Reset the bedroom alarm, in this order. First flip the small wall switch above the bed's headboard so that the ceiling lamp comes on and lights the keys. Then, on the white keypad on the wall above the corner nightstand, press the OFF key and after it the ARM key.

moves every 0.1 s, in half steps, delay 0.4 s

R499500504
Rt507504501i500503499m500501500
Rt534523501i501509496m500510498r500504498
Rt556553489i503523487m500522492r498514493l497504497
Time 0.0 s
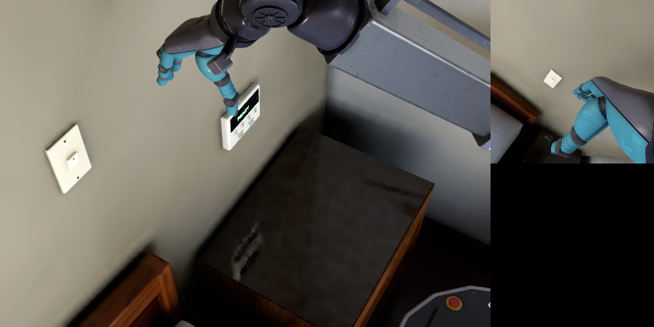C551 R478655408500600500416500555093t515490622i521603619m504605623r487605619l472601598e523620400

Rt551578469i505529479m500531485r497523486l494509493
Rt516587455i504526478m501530482r496529478l491515487
Rt489565462m501520486r497520483l492515485
Rt478536479i501503497m500510491l495506494
Rt486511495i501498502m500502497r499505494l498502498
Rt494498506i501491509m500476516r500493507l499499501
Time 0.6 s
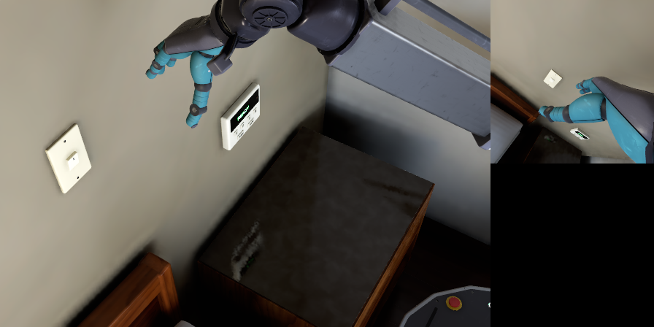C551 R478655408500600500416500555073t571537613i524625607m504626616r486619613l469606596e523620399

Rt491489513i502485513m500423519r502451524l502478515
Rt484483516i502481515m501398491r506404506l511438515
Rt477482512i502485510m501414460r508403472l518419490
Rt482487508i501491506m501455457r501436454l515435468
Rt490496499i500492504r501476463l512470468
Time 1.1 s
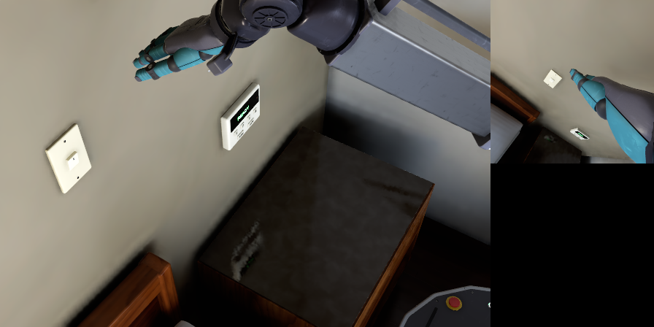C551 R478655408500600500416500555022t559601577i527635598m504641606r483639596l461618585e523620400

Rt497497501m500497491
Rt499498502m500498493r501499493
R496514501503502505500t500497502l501499497
R488536498510504516500r500500498l502500497
R480558496515506524500t500499499
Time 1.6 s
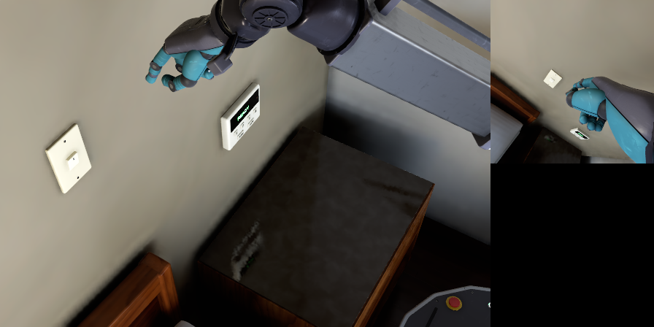C551 R478655408500600500416500555000t534580594i529614614m505531581r491527576l479530573e523620400

R475572494518508527500r500500499l501500498
R473578493520508530500l501500498
R470580494521506532500l501500498
R469580498521504532500
R466580500521504532500
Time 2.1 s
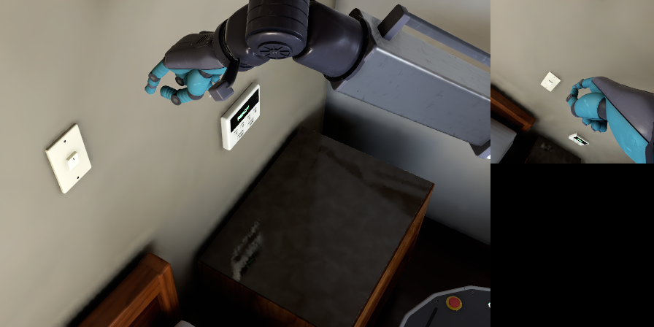C551 R475663407490599507418488557000t533578595i529611615m505529574r492526569l481529567e525630396

R465580503521504532500
R463582505521502532500
R461582508521500532500
R458580512522498530500
R455580517522498530500
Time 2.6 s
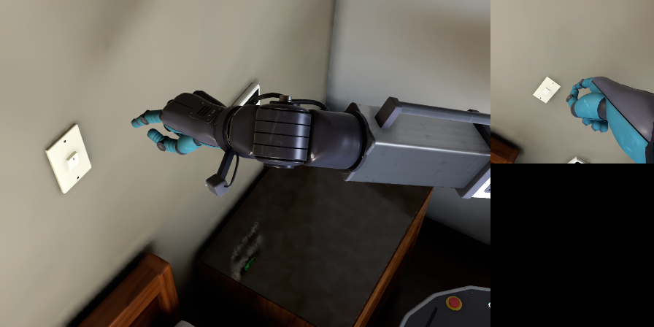C551 R466684407463589528430454555000t533578594i529611615m505529574r492526568l481528565e528662387

R449578521522496530500
R445574526522494530500
R438568534522492528500
R440554535520492523500
R452536531515494520500
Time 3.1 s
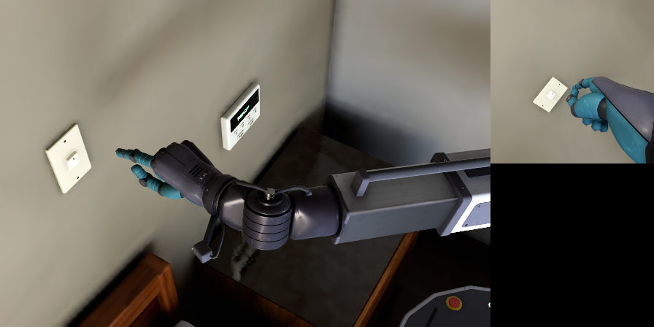C551 R454706409440566545448425542000t533578594i529611615m505529574r492526568l481528565e524697385

R470518522508496513500
R486508512504498506500
R494502506
hold
hold
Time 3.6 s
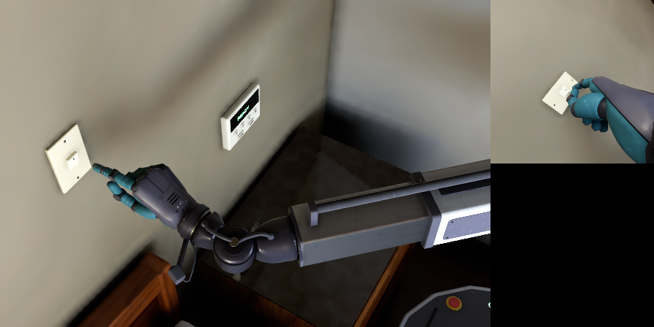C551 R438721417424541551466409523000t533578594i529611615m505529574r492526568l481528565e512725393

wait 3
R501498504
hold
hold
R499498504
R489498507
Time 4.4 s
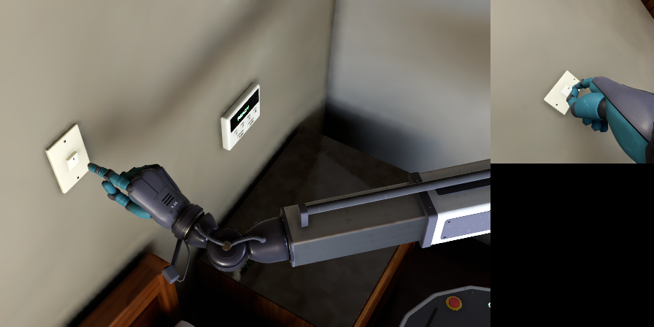C551 R436722418423538551468407520000t533578594i529611615m505529574r492526568l481528565e510727395

R479498512
R475496513
R477496513
R482498511
R486498510
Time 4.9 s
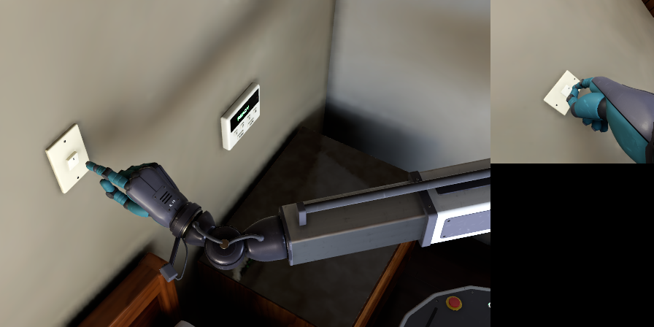C551 R435722419423538551468407520000t533578594i529611615m505529574r492526568l481528565e509727395

R488498511
R488500511
R488500511
R491500508
R491502508i500499500
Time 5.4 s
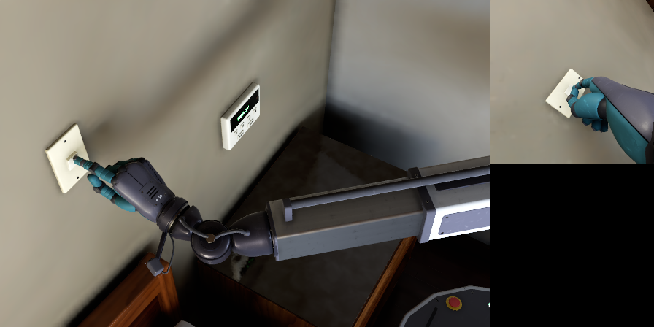C551 R429721422423538551468407520000t533578594i529611615m505529574r492526568l481528565e504727397

hold
Ri501500500
Ri501499501
R496502507i501498501
R506502500i501500501
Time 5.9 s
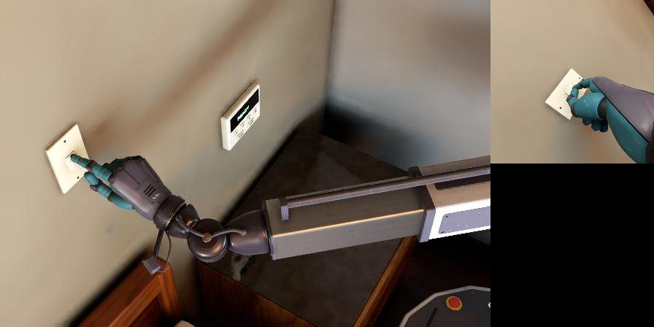C551 R428721422422536551470407520000t533578594i528610615m505529574r492526568l481528565e502727398

R520504492i501500500
R534504492496498492500
R546506502496494488500i500500499
R560512517493492483500i499499500
R574520531492488480500
R580530543492486479500i500500499
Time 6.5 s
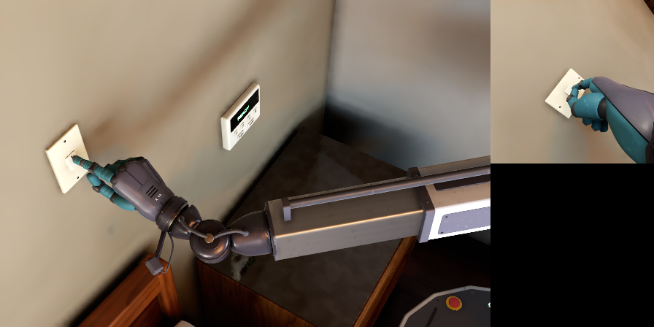C551 R430721421422537551469407520000t533578594i529610616m505529574r492526568l481528565e504727397

R582536557491488476500i500501499
R577542567491488476500
R570544574492488479500
R564546580493488483500
R560548581494490485500
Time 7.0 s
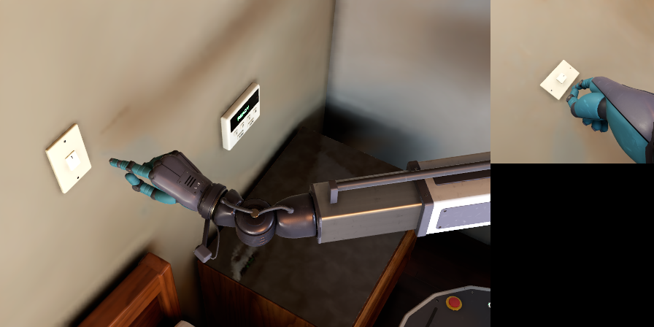C551 R448727426425552542453414522000t533578594i529609616m505529574r492526568l481528565e525723406

R557552582494490487500
R555556583495492490500
R550556584496494492500
R549558581496494492500
R543556573497494495500
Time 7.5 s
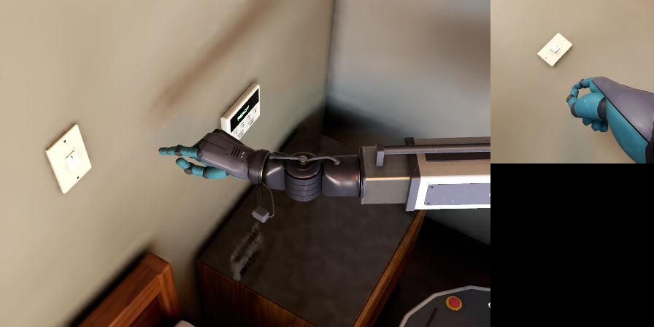C551 R467740445432567529436426521000t533578594i529610616m505529574r492526568l481528565e545725427

R538552565497496497500
R536554562498498499500
R541562568499500502500
R545568574501502504500
R546570576500502506500
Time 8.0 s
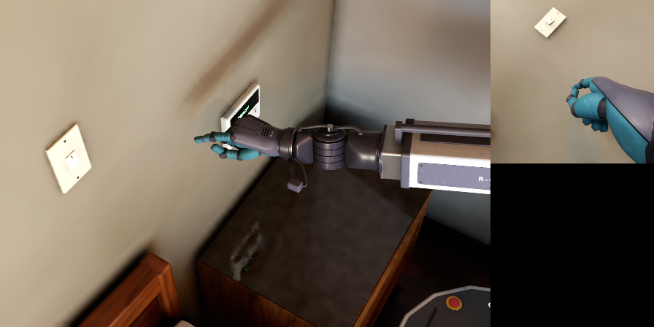C551 R482755466434572522430431518000t533578594i529610616m505529574r492526568l481528565e559734447

R545572576500502506500
R543574575501504509500
R541576573503508509500
R540576572504510512500
R538578571504512514500
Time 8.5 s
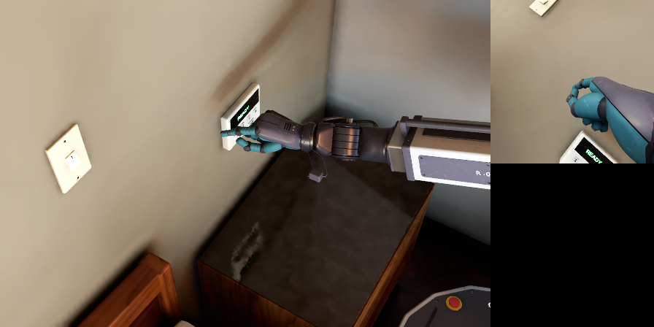C551 R494772485432570520432429518000t533578594i529610615m505529574r492526568l481528565e569749463

R536580571504514514500
R531582571506516515500
R525582571509518518500
R519578569508518520500
R511570563508518520500
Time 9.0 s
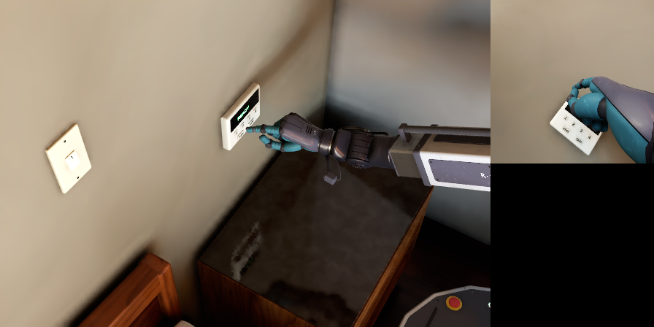C551 R505793504426561527442421520000t533578594i529610615m505529574r492526568l481528565e577772476

R502556551508516515500
R496538539506514513500
R494524525503510509500
R493514515503506505500
hold
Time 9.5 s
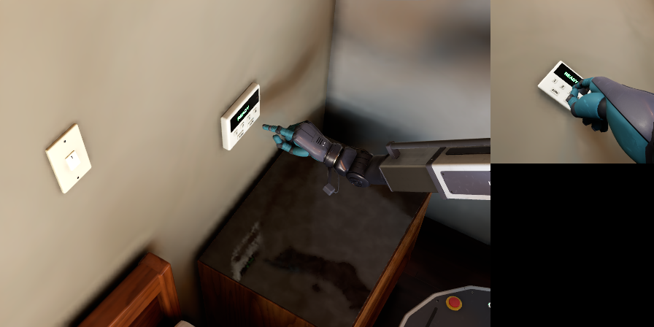C551 R512813523422545543461411522000t533578594i529610615m505529574r492526568l481528565e578800486

hold
R499500502
hold
hold
hold
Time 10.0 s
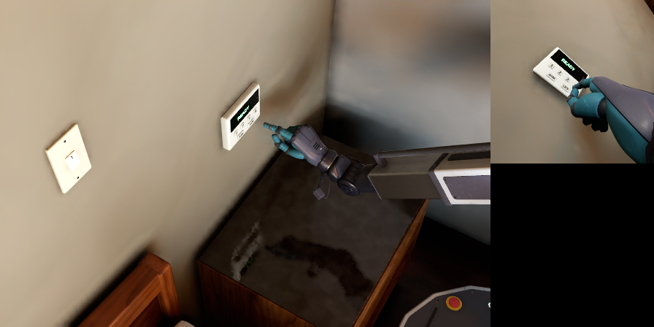C551 R511819530422537551469407521000t533578594i529610615m505529574r492526568l481528565e574810490

hold
R498502499
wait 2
R487500502
R473500504
R469500505
R472500503
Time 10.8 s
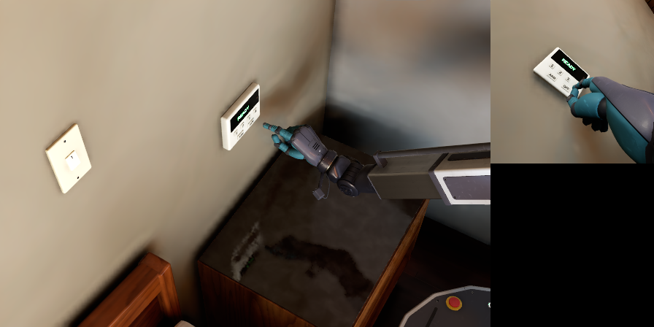C551 R511819530423537551469407521000t533578594i529610615m505529574r492526568l481528565e574810489

R477498505
R483500507
R487500508
R487500508
hold
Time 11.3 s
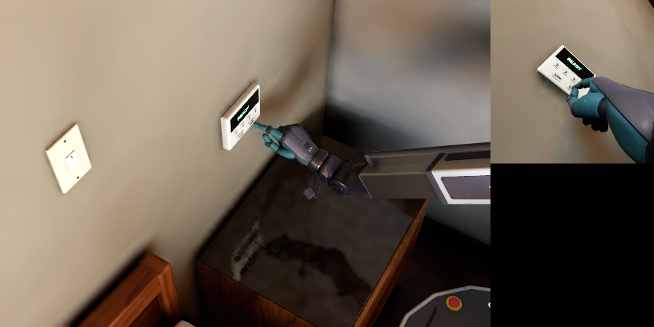C551 R504819531423537551469407521000t533578594i529610615m505529574r492526568l481528565e569810490

hold
hold
R505502497
R515502486
R512502470i501502500
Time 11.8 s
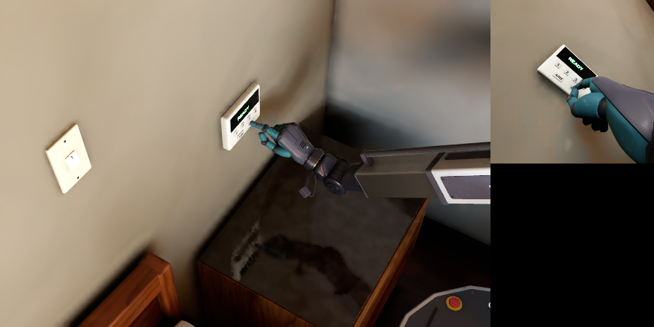C551 R502819532422536551470407520000t533578594i528609616m505529574r492526568l481528565e566811491

R497502457i500501500
R479500455
R468500462i500500499
R469500479i500499500
R474500496
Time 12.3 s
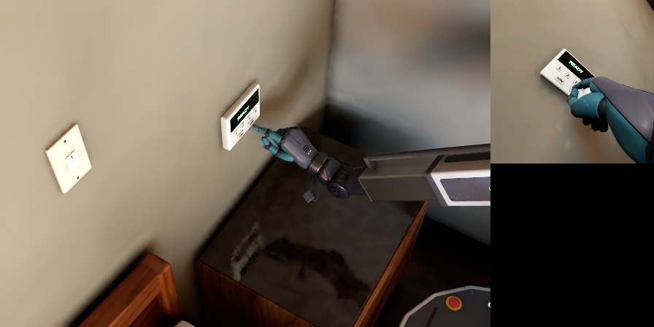C551 R504819527422537551469407521000t533578594i529611616m505529574r492526568l481528565e568810488

R479500508
R482500511
R489502507
R494502506i500501500
hold
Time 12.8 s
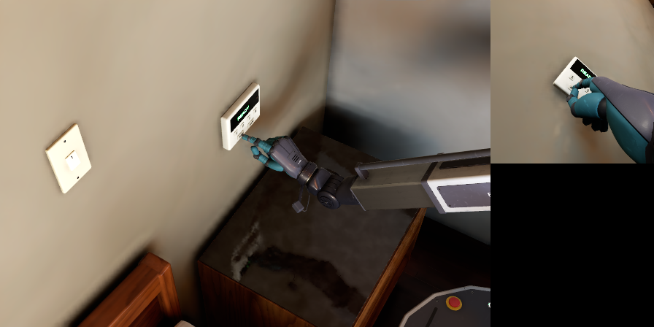C551 R497819520423537551469407521000t533578594i529610616m505529574r492526568l481528565e562810481

Ri501502499
R496502505
R509502497
R526502485
R550502470
R569500457
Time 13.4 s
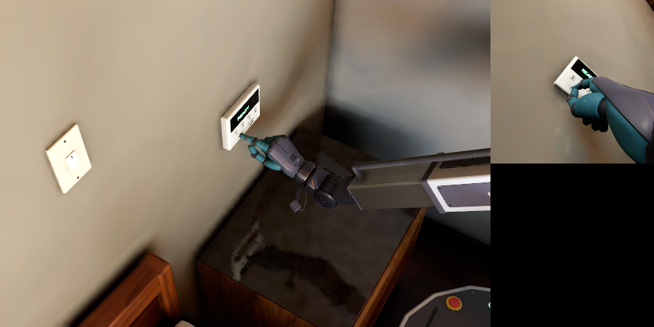C551 R496819521422536551470407520000t533578594i528609616m505529574r492526568l481528565e561811482

R576500455i500499500
R571500458
R557502466
R539500477
R521500488
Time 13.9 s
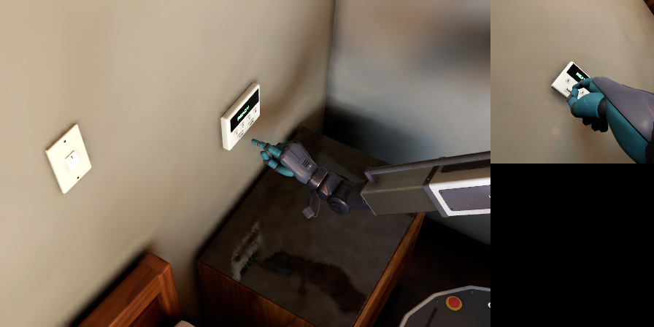C551 R506819514422537551469407521000t533578594i529611615m505529574r492526568l481528565e570810476

R510502495
hold
hold
hold
Rt499498503i499500501m500500501
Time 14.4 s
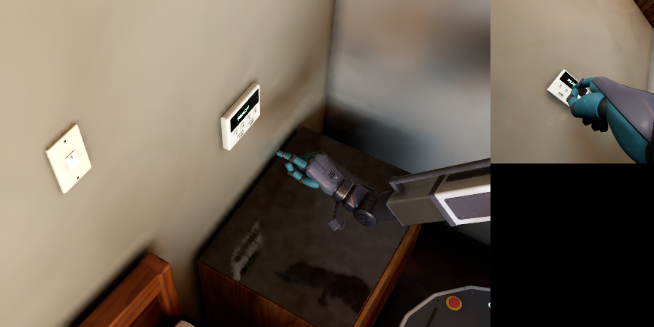C551 R519819506422537551469407521000t533578594i529610615m505529574r492526568l481528565e582808468

Rt498484516i497499502m500504514r499501504l501500501
Rt493453529i495496503m499524538r498509530l499503514
Rt489436526i494494503m499551546r496535550l495523535
Rt486434513i495495502m499563534r496567546l491555537
Rt488451500m499549513r498564523l491566519
Rr499546502l496550500
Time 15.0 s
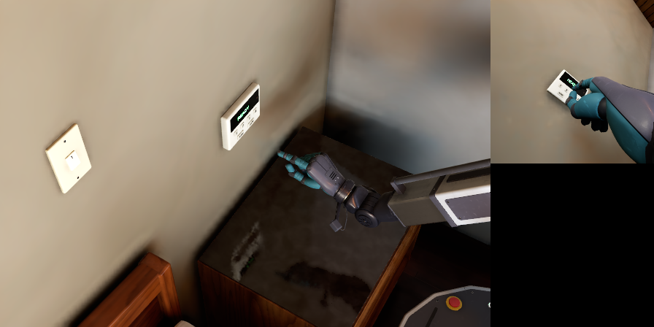C551 R519819506422537551469407521000t532570604i527610617m505530582r492527571l481528566e583808468

Rm500515498l499524493
Rr500509498l501509496
Rt499499500r500504499
hold
hold
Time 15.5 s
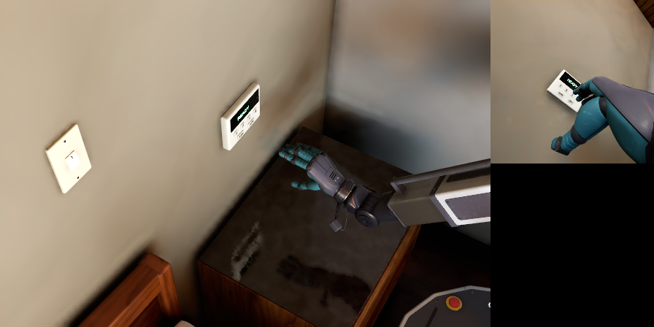C551 R519819506422537551469407521093t516492622i521604619m504598623r487600621l471596601e583808468

hold
hold
hold
hold
hold
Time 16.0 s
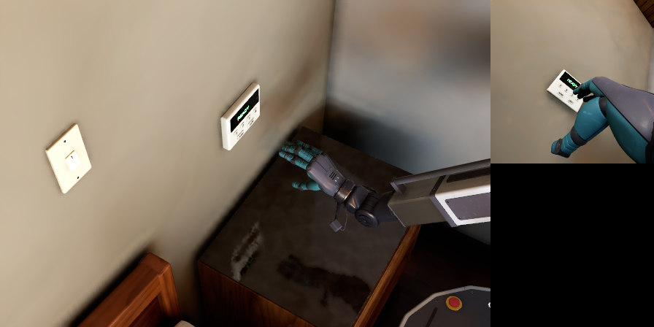C551 R519819506422537551469407521093t515490622i521604619m504605622r487606620l472601599e583808468

hold
hold
hold
hold
hold
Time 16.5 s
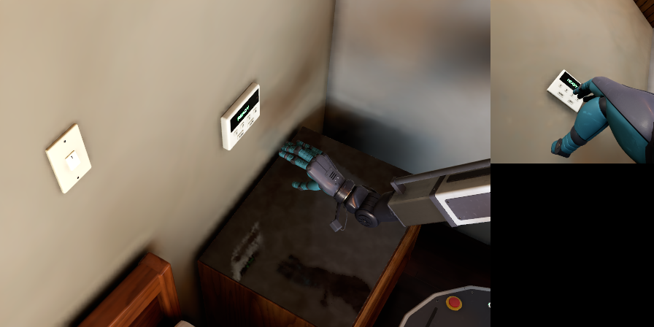C551 R519819506422537551469407521093t515490622i521604619m504605622r487606620l472601599e583808468

done
